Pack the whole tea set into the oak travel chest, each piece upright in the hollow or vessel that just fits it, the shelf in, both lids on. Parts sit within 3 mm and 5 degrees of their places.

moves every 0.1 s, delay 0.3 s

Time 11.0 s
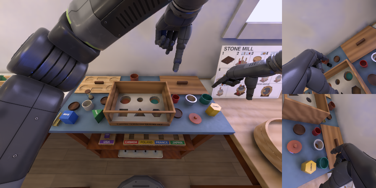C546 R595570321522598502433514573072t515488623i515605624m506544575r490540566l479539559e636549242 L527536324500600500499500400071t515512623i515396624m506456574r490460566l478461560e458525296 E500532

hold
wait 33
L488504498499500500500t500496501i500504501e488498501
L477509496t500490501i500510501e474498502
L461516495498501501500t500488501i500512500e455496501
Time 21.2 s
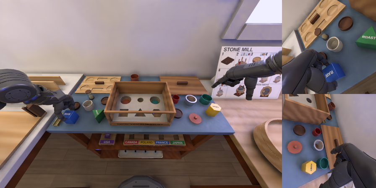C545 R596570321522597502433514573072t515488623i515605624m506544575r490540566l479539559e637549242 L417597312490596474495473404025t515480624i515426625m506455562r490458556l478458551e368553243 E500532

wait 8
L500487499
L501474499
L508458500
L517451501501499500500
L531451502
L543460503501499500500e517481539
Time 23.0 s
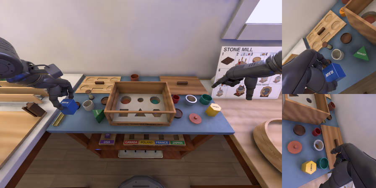C546 R596569321522597502433514573072t515488623i515605624m506544575r490540566l479539559e637549242 L431574313490596475496475403024t515480624i515426625m506455562r490457556l478458551e375544260 E500532

L558483504502499499500
L558485504e543475535
L558493504501499499500e544472529
L555504504502499499500
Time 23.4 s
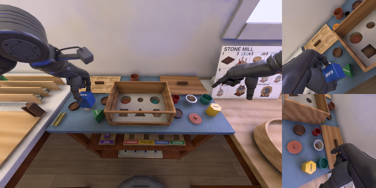C546 R596569321522597502433514573072t515488623i515605624m506544575r490540566l479539559e637549242 L451567314491597476497476403024t515480624i515426625m506455562r490457556l478458551e385538272 E500532

L541524502502498500500
L526541501
L511547500
L503542499
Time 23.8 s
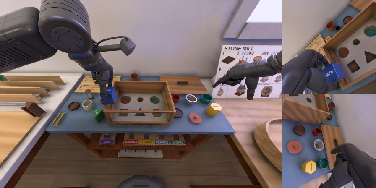C546 R595569320522597502433514573072t515488623i515605624m506544575r490540566l479539559e637549242 L474564316491597478499478403024t515480624i515426625m506455562r490457556l478458551e402528284 E500532

L499530499501500499500e497514502
L499520499
L499509499
hold
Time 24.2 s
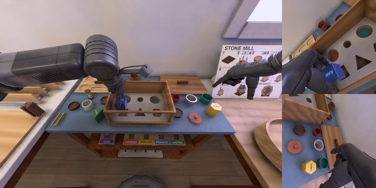C546 R595569320522597502433514573072t515488623i515605624m506544575r490540566l479539559e637548242 L481581316491597479500478402024t515480624i515426625m506455562r490457556l478458551e407535290 E500532

hold
hold
hold
hold
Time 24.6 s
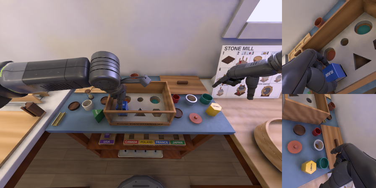C546 R595569320522598502433514573072t515488623i515605624m506544575r490540566l479539559e637549242 L481586316492597479500479402024t515480624i515426625m506455562r490457556l478458551e406538290 E500532

L498499500
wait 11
Rt500503501i500492502
R499500499t500508502i500486502 L499500499
R499501499t500511501i500484501 L499501499
R499501499t500512500i500488500 L499503499
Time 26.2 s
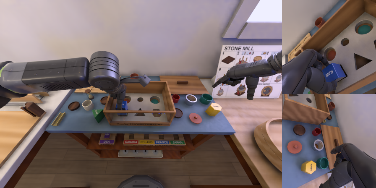C546 R595569320522598502433514573072t515488623i515605624m506544575r490540566l479539559e637549242 L481587317492597479500479402024t515480624i515426625m506455562r490457556l478458551e406538290 E500532

Rt500510500i500496500 L499504499
Rt500511500i500495500 L499505499
Rt500504500i500495500m500500499 L499505499
Rt500512500i501484499m500500497r500500497l500501498 L499505499
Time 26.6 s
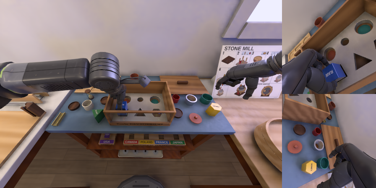C546 R595570320522597502433514573049t515501624i515587625m506544575r490540566l479539559e637549242 L481588317492597479500479402024t515480624i515426625m506455562r490457556l478458551e406539290 E500532

Rt500502500i500499500m501500500r499500500l500500501 L499504499
Rt500507500i500496500m500500501r499500500l500500501 L499504499
Rt500498500i500507500r500500501 L499504499
L499505499
